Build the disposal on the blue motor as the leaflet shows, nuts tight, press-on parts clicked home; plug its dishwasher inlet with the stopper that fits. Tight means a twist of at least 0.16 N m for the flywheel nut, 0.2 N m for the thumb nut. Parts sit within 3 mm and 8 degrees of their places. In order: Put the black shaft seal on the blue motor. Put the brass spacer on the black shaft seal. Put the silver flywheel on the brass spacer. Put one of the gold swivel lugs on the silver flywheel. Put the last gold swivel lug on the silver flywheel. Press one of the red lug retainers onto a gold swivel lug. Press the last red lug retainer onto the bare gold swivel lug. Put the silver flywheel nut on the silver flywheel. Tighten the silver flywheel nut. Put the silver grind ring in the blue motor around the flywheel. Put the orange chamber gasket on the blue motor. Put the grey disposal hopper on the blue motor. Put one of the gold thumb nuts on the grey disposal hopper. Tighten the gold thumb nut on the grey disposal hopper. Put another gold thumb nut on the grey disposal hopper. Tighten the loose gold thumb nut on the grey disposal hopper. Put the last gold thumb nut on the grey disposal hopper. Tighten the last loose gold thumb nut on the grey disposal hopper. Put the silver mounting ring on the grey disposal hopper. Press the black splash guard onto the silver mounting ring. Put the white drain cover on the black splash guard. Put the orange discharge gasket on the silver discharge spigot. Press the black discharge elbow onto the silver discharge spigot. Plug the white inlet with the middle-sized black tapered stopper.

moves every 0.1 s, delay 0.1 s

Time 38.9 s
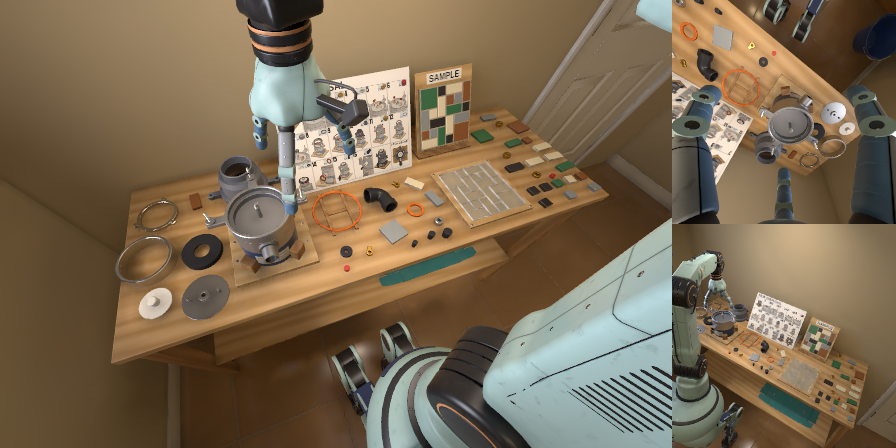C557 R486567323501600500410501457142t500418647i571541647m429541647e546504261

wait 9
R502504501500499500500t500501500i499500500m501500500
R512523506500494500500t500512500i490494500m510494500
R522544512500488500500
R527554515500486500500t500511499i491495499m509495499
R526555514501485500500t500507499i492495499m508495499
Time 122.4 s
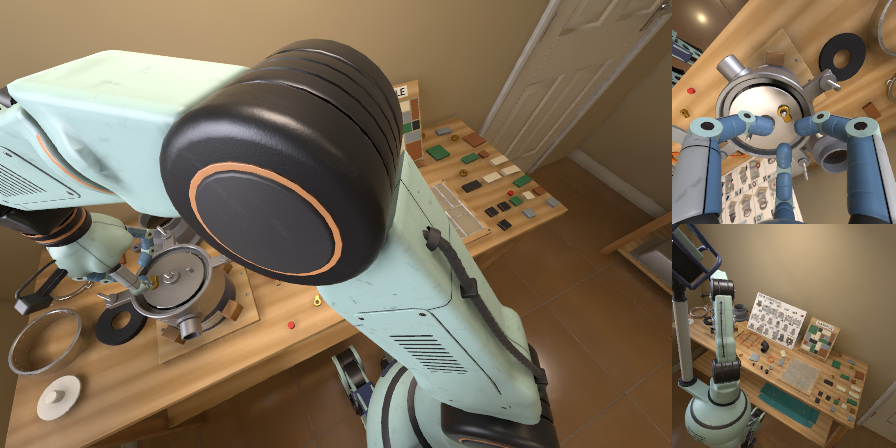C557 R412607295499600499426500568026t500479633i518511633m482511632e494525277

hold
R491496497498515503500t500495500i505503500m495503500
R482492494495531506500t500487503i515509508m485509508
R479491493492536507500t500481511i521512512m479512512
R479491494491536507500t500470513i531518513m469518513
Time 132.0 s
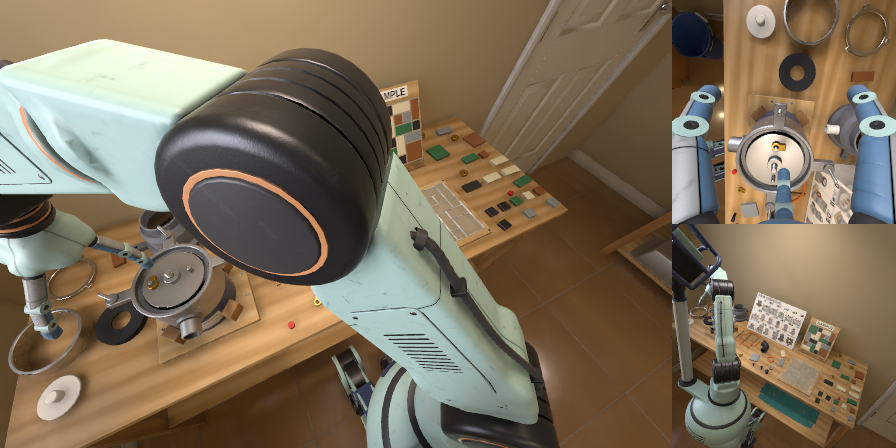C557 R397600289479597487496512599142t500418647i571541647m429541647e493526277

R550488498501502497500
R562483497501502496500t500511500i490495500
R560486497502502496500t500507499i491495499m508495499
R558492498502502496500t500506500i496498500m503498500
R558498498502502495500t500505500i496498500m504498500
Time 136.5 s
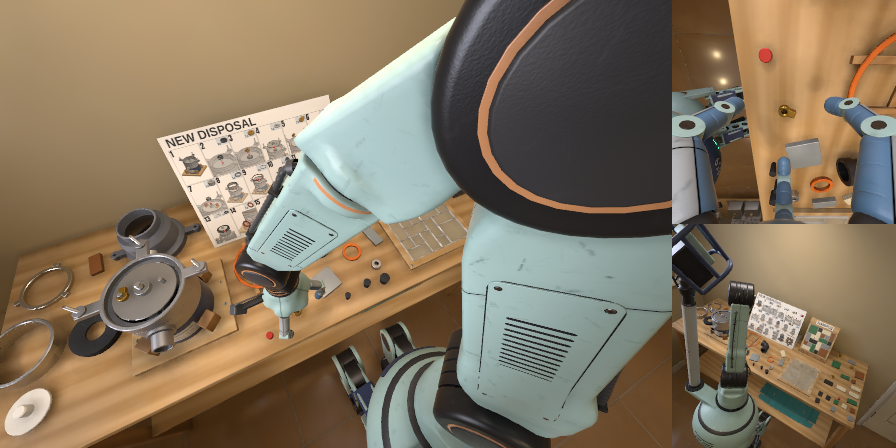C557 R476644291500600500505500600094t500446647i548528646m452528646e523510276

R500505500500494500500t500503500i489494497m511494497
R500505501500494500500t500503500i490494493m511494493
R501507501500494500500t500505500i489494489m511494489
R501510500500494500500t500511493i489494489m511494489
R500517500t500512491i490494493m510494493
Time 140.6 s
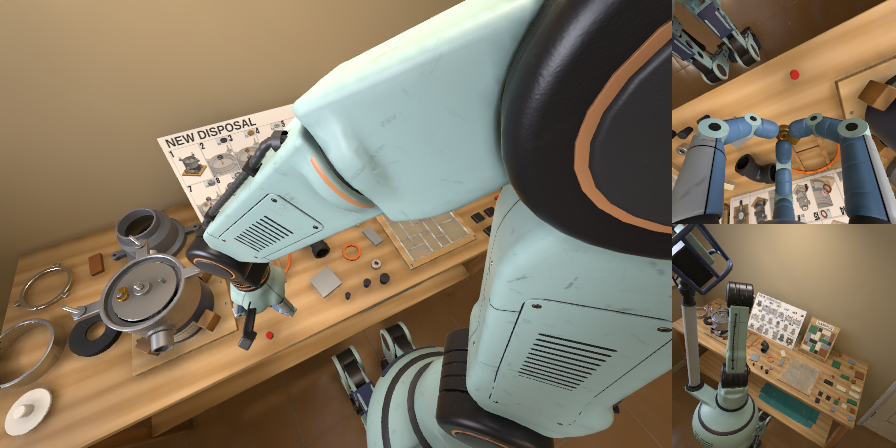C557 R465629289500600500409500541013t500485632i513507633m487507633e526508273

R473463502500450500500
R472466503500451500500
R470467504500450500500
R469468504500451500500
R467471504500451500500
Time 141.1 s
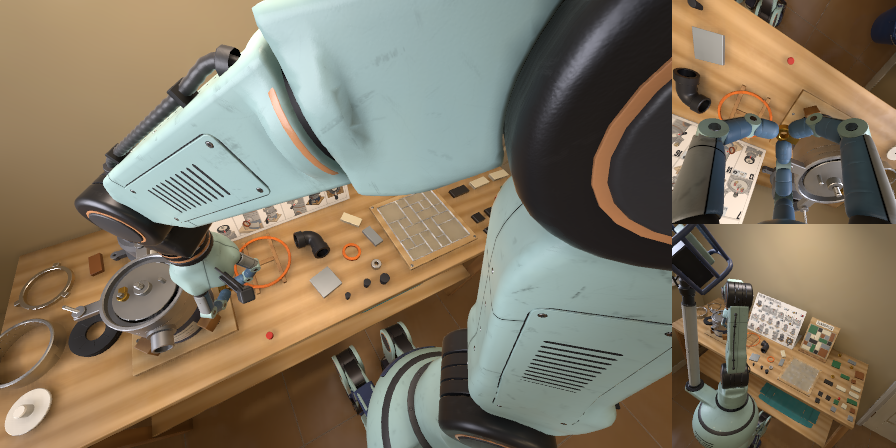C557 R450609291500600500414500450013t500485632i513507633m487507633e526508272

R466477505500451500500
R462488506500450501500i493499496m507498496
R460501506500450501500
R458510507500450501500t500501499i493499497
R459514507500451501500
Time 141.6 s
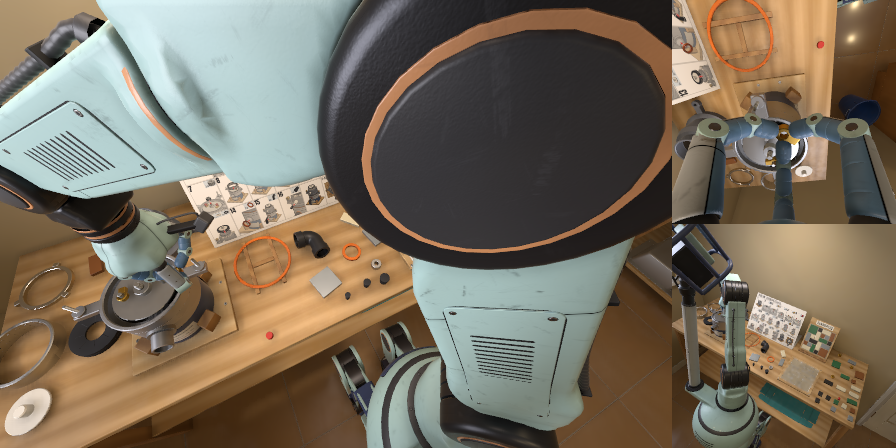C557 R430602293501600499488499401013t500485632i513507633m487507633e512514274

R464520506501458501500m507499496
R472523504501468501500t500501500
R485515502500483501500
R496505501500494501500
hold
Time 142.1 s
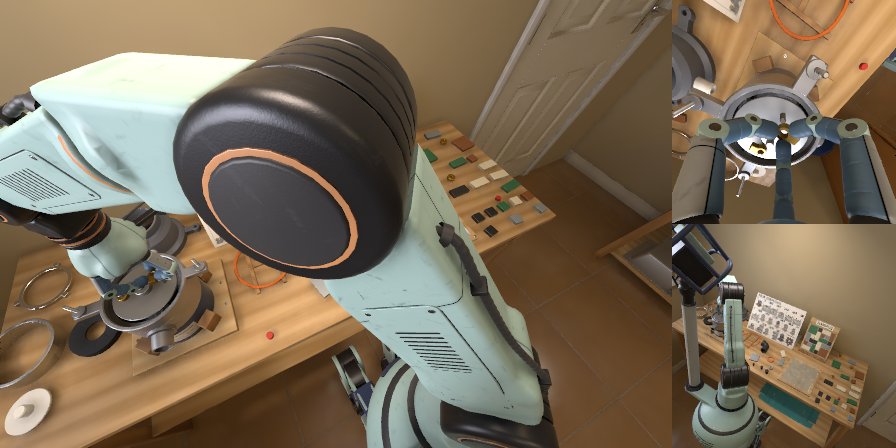C557 R416611295501600499544499410013t500485632i513507633m487507633e496524277

hold
R500501500i493499496
R500503500
R500504500500499501500
R499505500
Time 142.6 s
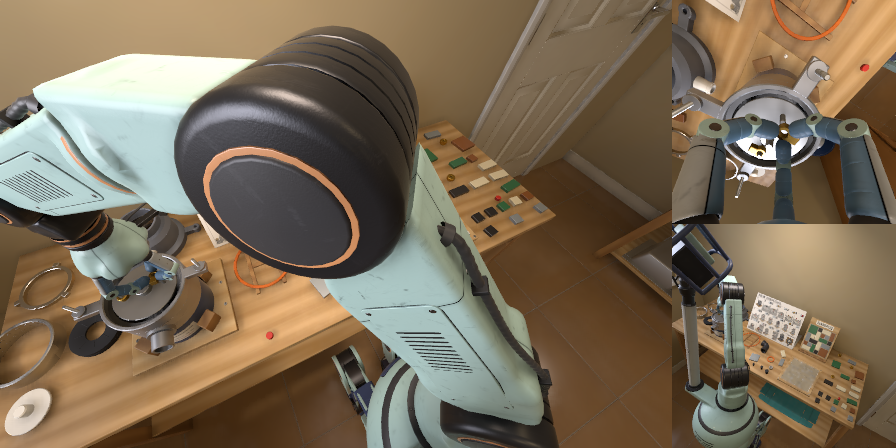C557 R416612296500600500545500411013t500485632i513507633m487507633e496523277

R499504500501498500500
R500505500
R500505500500498500500
R500505500
R500504500500499500500
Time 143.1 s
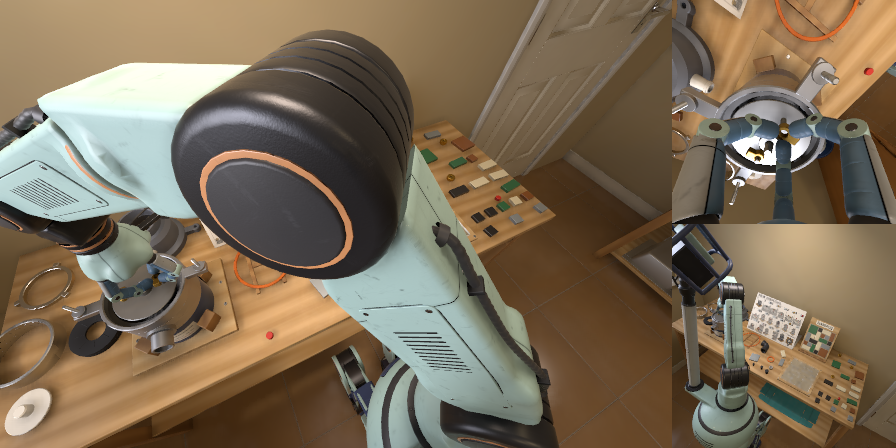C557 R415614296500600500548500412013t500485632i513507633m487507633e495524277

R500504500t500500501
R500505500
R500505500
R500505500
hold
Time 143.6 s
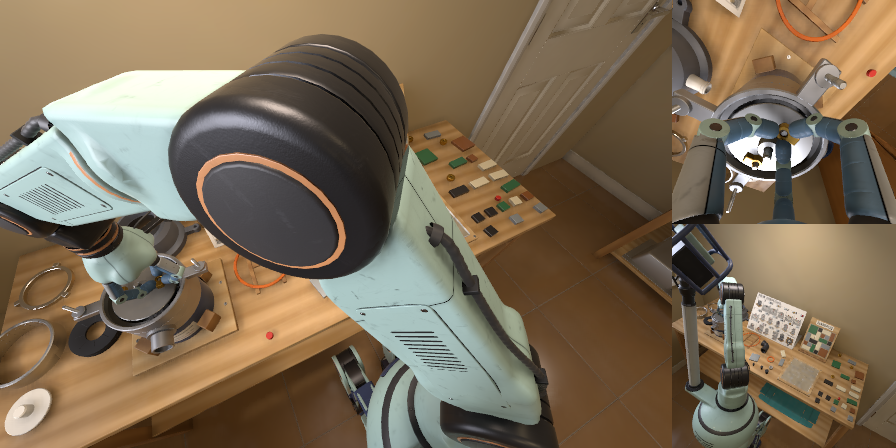C557 R415617296500600500548500412013t500485633i513507633m487506633e495524278

R500500500
hold
hold
Ri493498495
hold
hold
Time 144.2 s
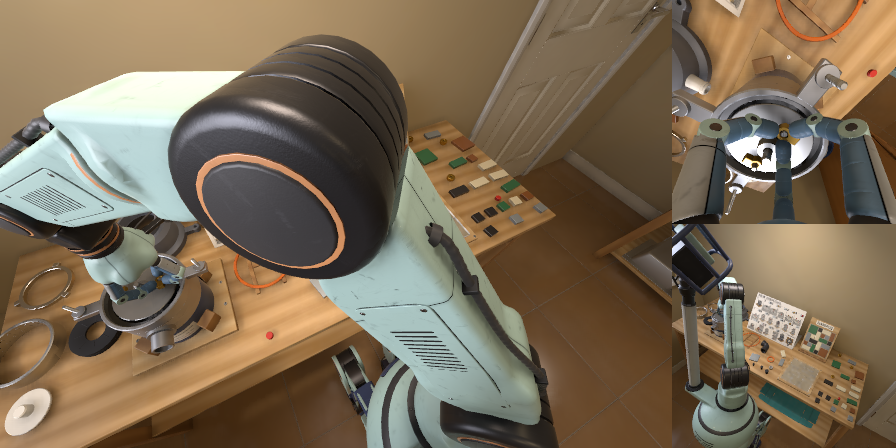C557 R415617296500600500548500412013t500485633i513507633m487507633e495525278

Ri493498496m506499497
Ri497499499m503500499
Ri501500500m499500500
R500499500t500497500i502501500m498501500
Rt500495500i504503500m496502500
Rt500494500i505503500m494504500
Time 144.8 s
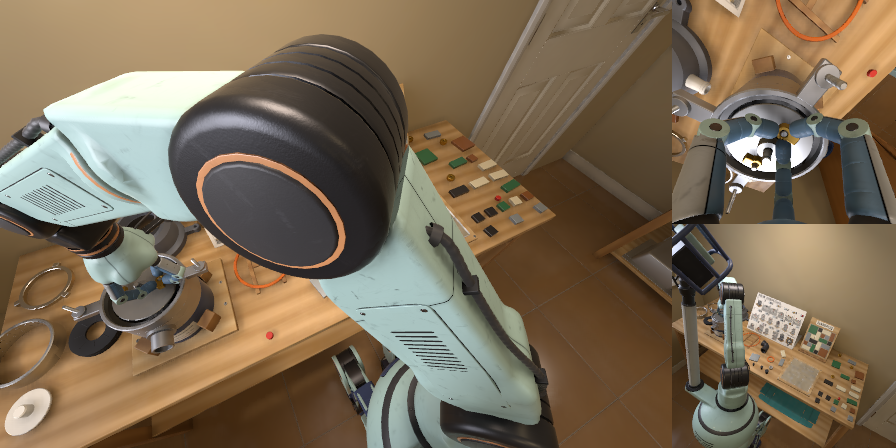C557 R415617296500600500548500412015t500485633i514508633m487507633e495524278

Rm496503500
hold
hold
R500497500
R500492500
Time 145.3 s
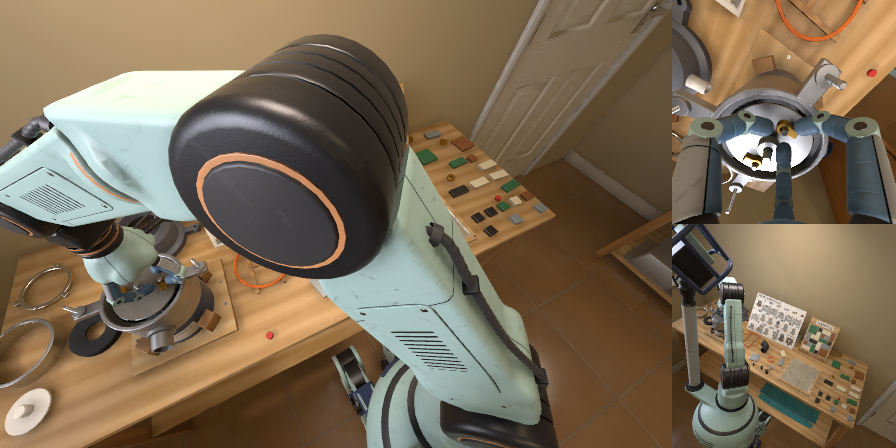C557 R415616296500600500548500412026t500479633i518511633m482510633e495524278

R500483500
R500474500
R500479499
R500491499
hold
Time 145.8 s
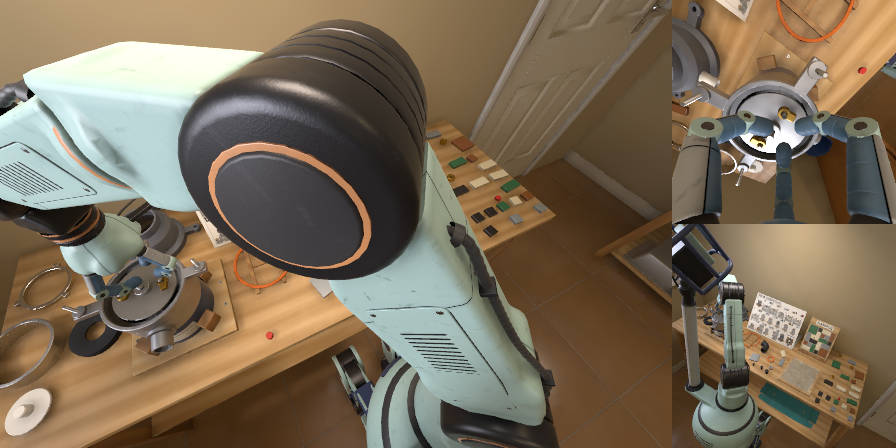C557 R415607295500600500548500412026t500479633i518511633m482510633e497523277

hold
R522490492500501500500t500499500i501501500m499501500
R544481483500502500500t500488502i511507503m488507503
R554481480500502500500t500484508i521512513m479513513
R549493482500502500500t500466513i530517513m470518513
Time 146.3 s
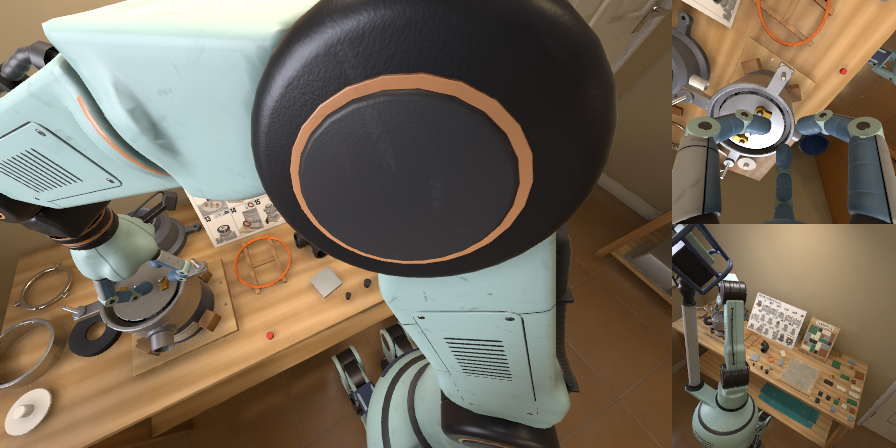C557 R427602291499600501547501412038t500473634i523514635m477513635e506516275

R542512484499503499500t500469511i524513508m476514508
R538529486499503499500i518510502m482510502
R534543488500503499500i509505500
R530551489
R529553489500502499500t500498499
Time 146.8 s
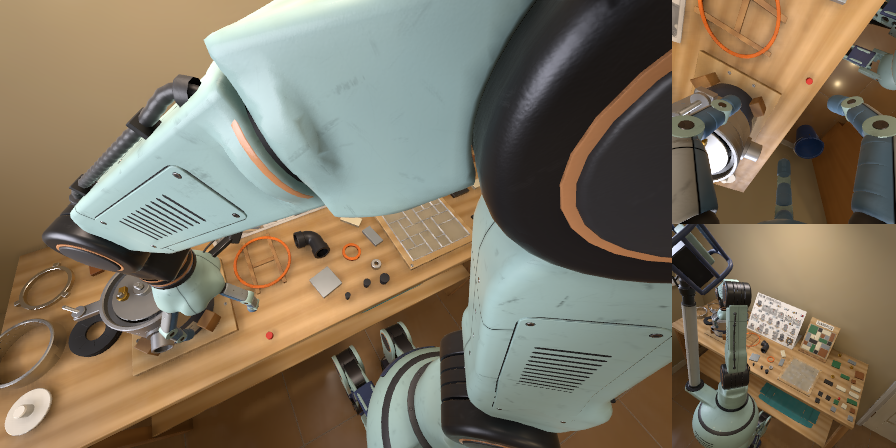C557 R449615283499600501542501409107t500439647i554531646m446531646e523509271

R528553489500503500500
R525552491
R520548493500502500500
R511529496
hold
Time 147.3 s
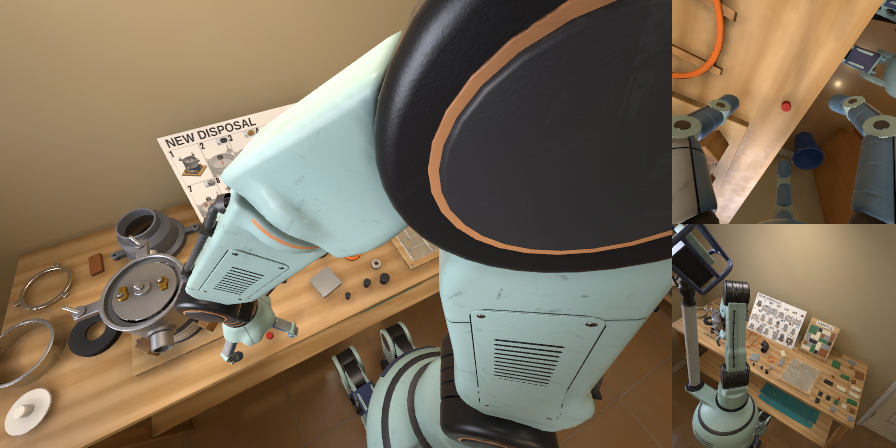C557 R462642278500600500539500408110t500437646i554531646m445531646e516512273

R501500500
R500500500
Rt500508500i494497500m506497500
R499502500t500514500i489494500m511494500
R500504500t500512500i489494500m511493500
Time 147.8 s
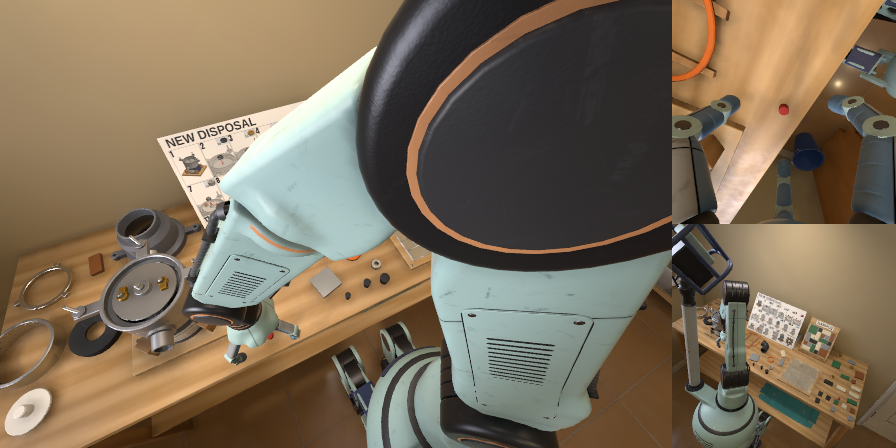C557 R462643278500600500539501408103t500441646i552530646m448530646e515512273

R500506500i489494500m511493500
R500506500499500500500t500503500i489494496m511494496
R500506500t500502500i490494493m511494493
R500506501t500506499i489493488m512494488
R500506501t500512493i489494490m511494490
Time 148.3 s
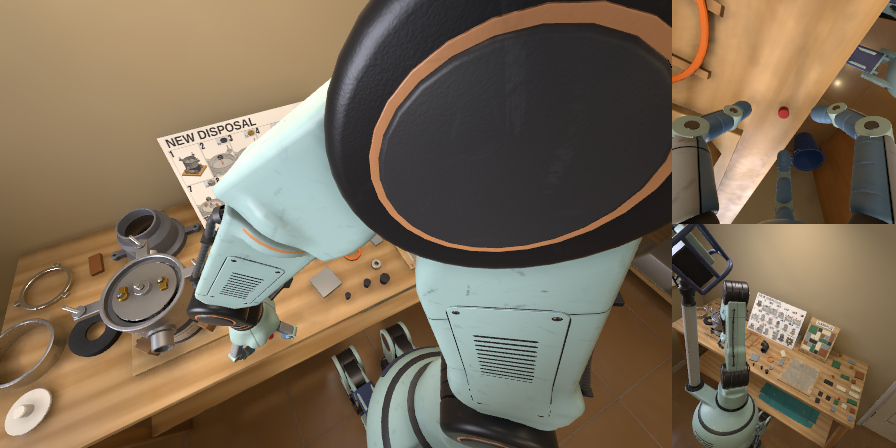C557 R462646278500600499539500408069t500452646i534520642m466520641e513513274

R500509500t500512491i490494493m510494493
R500517500t500512488i490495497m509494497
R500524500t500510492i494497499m505497499
R500523500t500508495i495497499m504497499
R501518499t500506498m502499500
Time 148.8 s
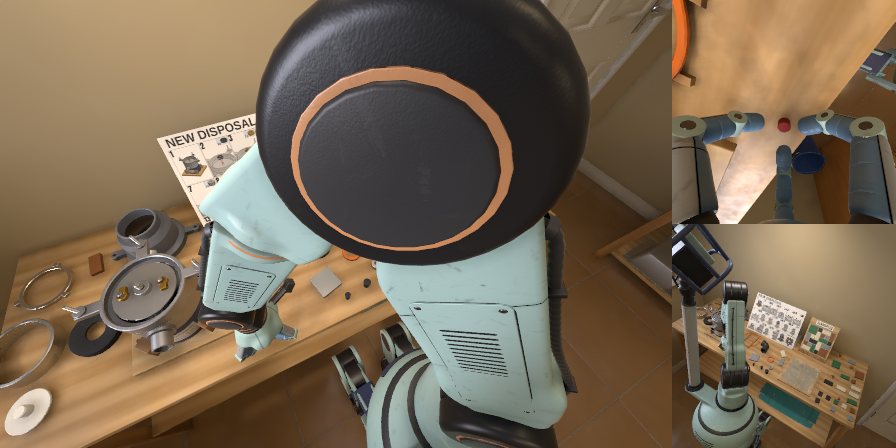C557 R462655278500600499539499408036t500470634i521512633m479512633e507517276

R501510499t500506499i499499500m502499500
R500503500t500499500i497498499m504498499
Rt500503498i492495496m509495496
Rt500502500i498499499m502499499
Rt500505500i498499501m502499501
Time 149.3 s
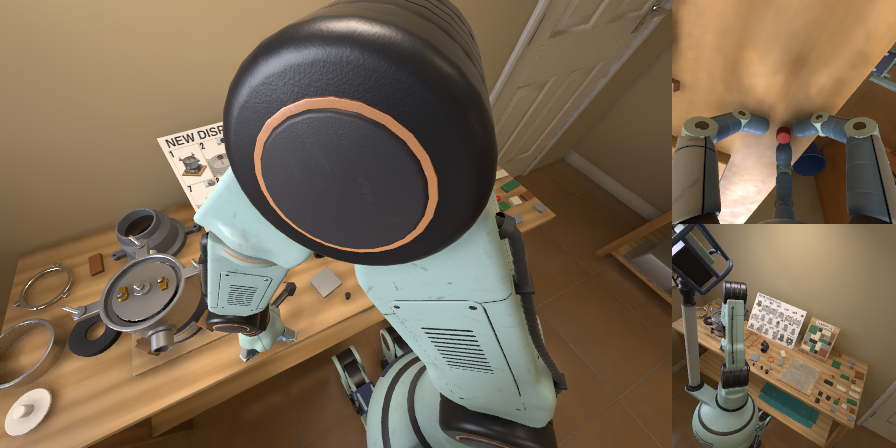C557 R462658278500600499539500408024t500475631i515509631m485509631e503519277

Rt500504501i498499502m502499502
Rt500504501
Rt500504501i496498501m504498501
Rt500505500i496498500m504498500
Rt500505500i496498500m504498500
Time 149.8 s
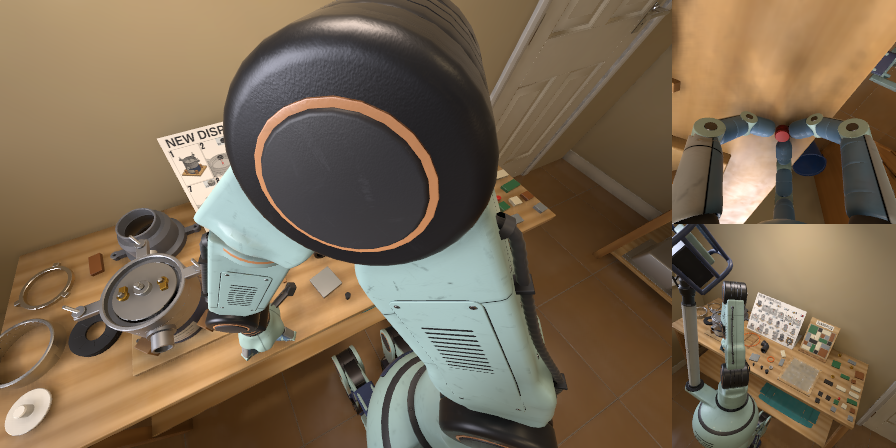C557 R462658278500600499539500408015t500482633i512507633m488507633e503519277

Rt500500499i499499500m501500500
Rt500501498i497498497m503498497
R500501500t500503497i495497496m505497496
hold
R500501500
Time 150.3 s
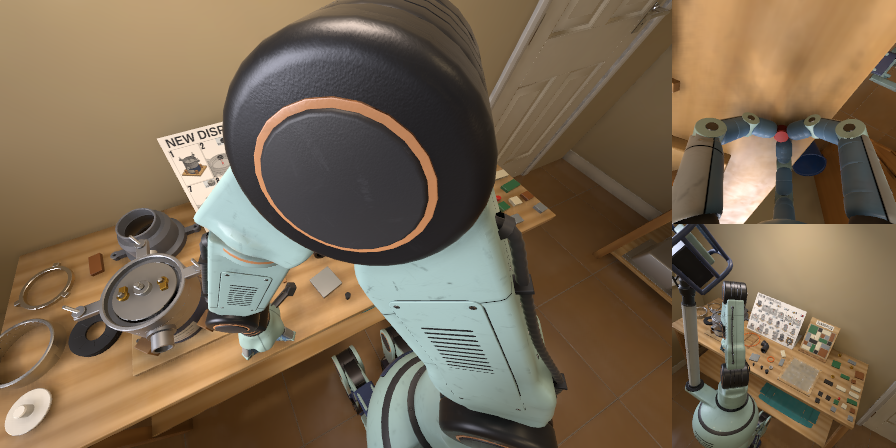C557 R462658278500600499539500408012t500483632i511506632m489506632e503519277

hold
R500501500
hold
R500502500
hold
R500501500
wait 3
R500495500
R499487500
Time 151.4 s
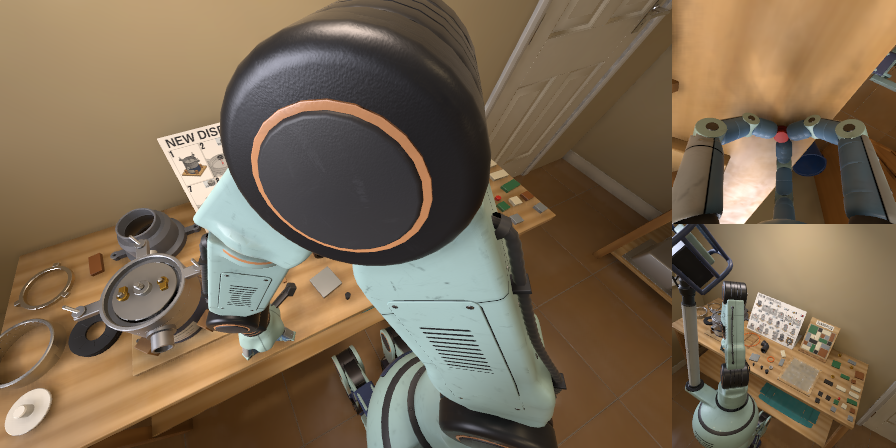C557 R462659278500600499539500408011t500483632i510506632m490506632e502520277

R491471501500504500500
R483456501500507499500
R476448502500509499500
R471448504500510500500
R465449505500510500500
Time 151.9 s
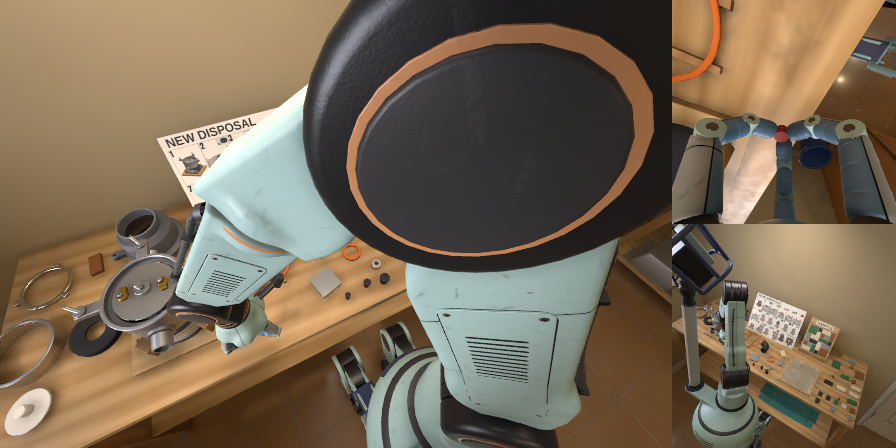C557 R455641279500600500531500405011t500483632i510506632m490506632e512514274

R461451506499510499500
R457455507499510499500
R453458508500510500500
R450464508500510500500t500503499i497496498
R448471509500510500500
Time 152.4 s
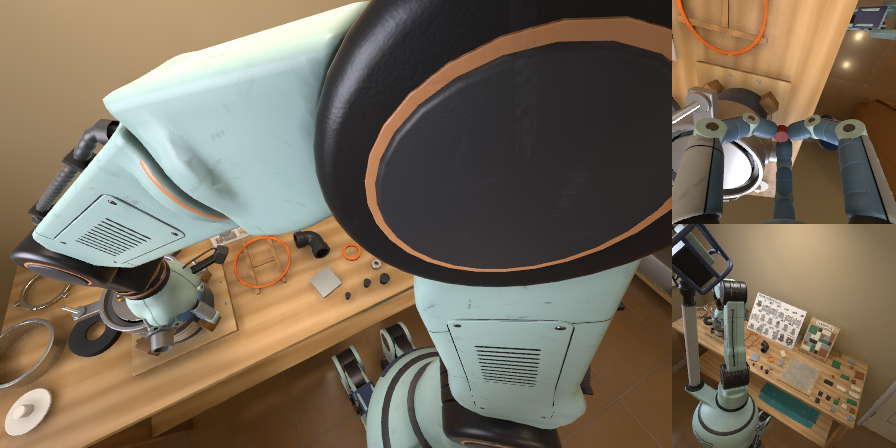C557 R434616282500600500512500401011t500483632i510507632m490506632e510514272

R444483510500510500500
R441493510500510500500
R448506509501508500500
R459513507501507501500t500504498m503497498
R477511504
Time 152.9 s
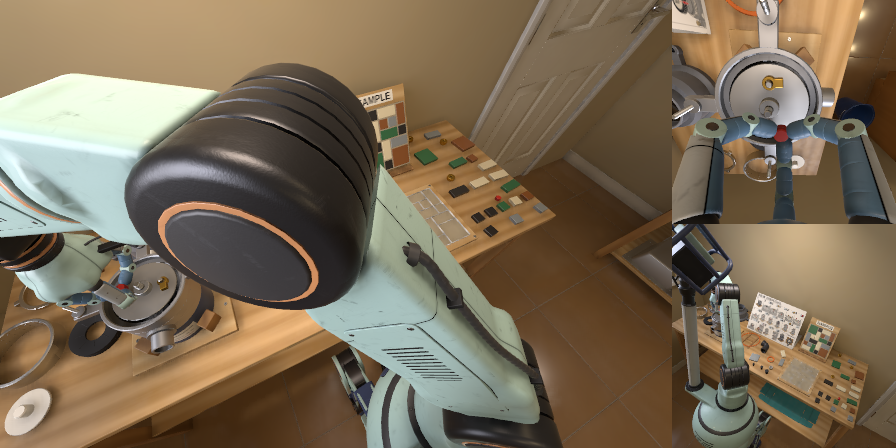C557 R406608287501600500495500400011t500483632i511506632m490506632e489528274

R492505502
hold
hold
hold
R499502500
